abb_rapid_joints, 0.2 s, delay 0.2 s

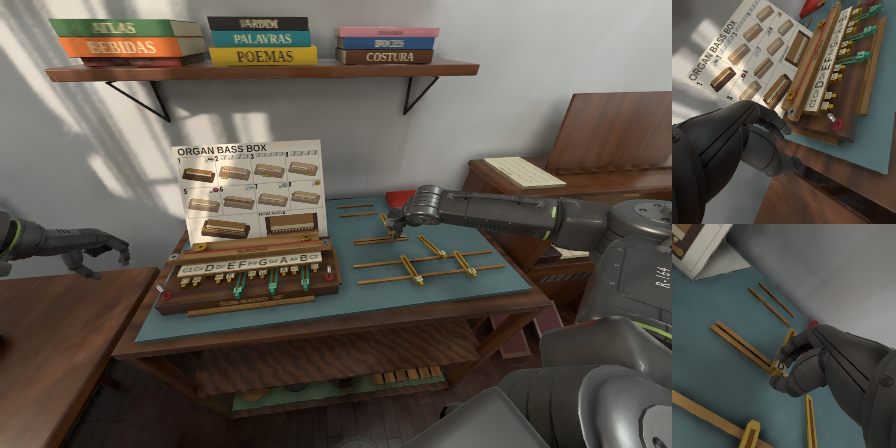R joints 106 79 -118 113 51 -55 65, 511 -391 71, 4 -1 -100, 96 -28 4, 19, tips 12 24 104, 19 56 105, 5 56 105, -8 33 50, -18 33 45. L joints 103 55 -105 80 119 -56 -37, 592 271 152, 0 0 -100, -60 80 0, 32, tips 12 -17 104, 20 -62 105, 5 -61 105, -8 -34 55, -18 -32 50. Torso joints 620. Base. Head -24 40. Camera 131 -35 520, 70 -31 -64, -41 -91 0
T_ROB_R: MoveAbsJ [106.0,79.4,-118.2,113.5,51.4,-55.2,64.9], vmax, fine, tool0;
T_ROB_R: g_MoveTo 19.1;
T_ROB_R: Set_thumb [12.3,24.2,104.1];
T_ROB_R: Set_index [19.4,56.0,105.4];
T_ROB_R: Set_middle [4.8,55.8,105.0];
T_ROB_R: Set_ring [-8.1,33.1,50.1];
T_ROB_R: Set_little [-17.7,32.8,45.1];
T_ROB_L: MoveAbsJ [103.3,55.5,-104.8,80.2,119.0,-56.1,-36.7], vmax, fine, tool0;
T_ROB_L: g_MoveTo 31.7;
T_ROB_L: Set_thumb [12.3,-17.0,104.3];
T_ROB_L: Set_index [19.7,-61.5,105.0];
T_ROB_L: Set_middle [4.9,-61.1,105.0];
T_ROB_L: Set_ring [-8.4,-34.0,55.1];
T_ROB_L: Set_little [-18.0,-32.3,49.7];
Set_torso [620.0];
Set_base [0.0,0.0,0.0];
Set_head [-24.0,40.0];

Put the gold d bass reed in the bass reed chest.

T_ROB_R: MoveAbsJ [107.2,79.8,-117.0,113.9,53.3,-57.0,63.2], vmax, fine, tool0;
T_ROB_R: g_MoveTo 4.2;
T_ROB_R: Set_thumb [13.3,41.2,99.1];
T_ROB_R: Set_index [18.4,47.2,103.1];
T_ROB_R: Set_middle [4.7,46.8,101.9];
T_ROB_R: Set_ring [-8.0,34.1,47.6];
T_ROB_R: Set_little [-17.7,33.8,43.5];
T_ROB_L: MoveAbsJ [103.3,55.4,-104.8,80.2,119.0,-56.1,-36.7], vmax, fine, tool0;
T_ROB_L: g_MoveTo 31.6;
T_ROB_L: Set_thumb [12.4,-16.8,104.3];
T_ROB_L: Set_middle [4.9,-60.4,104.9];
T_ROB_L: Set_ring [-8.5,-34.0,55.2];
T_ROB_L: Set_little [-17.5,-32.4,49.2];
Set_base [0.0,0.1,0.0];
Set_head [-23.9,39.9];
